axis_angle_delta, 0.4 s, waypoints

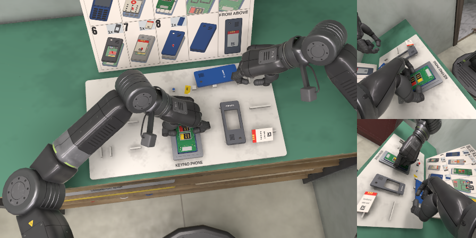R 571 -173 86, 0 1 -100, 26 97 1, 2, tips 17 34 106, 19 59 108, 6 43 74, -10 40 66, -21 39 60. L 481 3 22, -17 4 -98, 3 100 3, 25, tips 17 -20 107, 16 -74 107, 6 -45 66, -10 -42 59, -22 -41 53. Base. Camera 250 44 892, 30 -3 -95, -13 -99 -1

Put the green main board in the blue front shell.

right position: 0.0 0.0 0.0; gripper: 0.2; thumb: 0.0 0.0 0.0; index: 0.0 -0.1 0.0; middle: 0.0 0.0 0.0; ring: 0.0 0.0 0.0; little: 0.0 0.0 0.0
left position: 0.1 -0.1 0.1; rotation: 1.00 -0.01 0.00 0.5; gripper: 1.0; thumb: -0.1 -0.2 -0.1; index: 0.0 0.3 -0.1; middle: 0.0 0.0 0.0; ring: 0.0 0.1 0.1; little: 0.1 0.1 0.1
base: 0.0 0.0 0.0
